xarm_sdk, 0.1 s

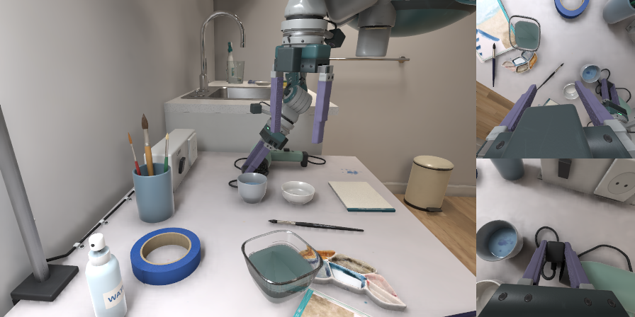R 151 -263 775, 47 -31 -83, -55 -83 0, 35. L 237 -47 943, 0 0 -100, 0 -100 0, 80. Camera 612 234 1057, -61 -71 -34, -76 65 1
right.set_servo_cartesian([150.6, -263.5, 774.5, 179.9, -34.1, -33.5])
right.set_gripper_position(371)
left.set_servo_cartesian([236.7, -47.2, 942.7, -180.0, 0.0, 0.0])
left.set_gripper_position(850)

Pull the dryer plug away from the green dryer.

right.set_servo_cartesian([151.5, -263.7, 775.5, 179.8, -34.0, -33.4])
right.set_gripper_position(0)
left.set_servo_cartesian([236.5, -47.2, 942.8, -180.0, 0.0, 0.0])
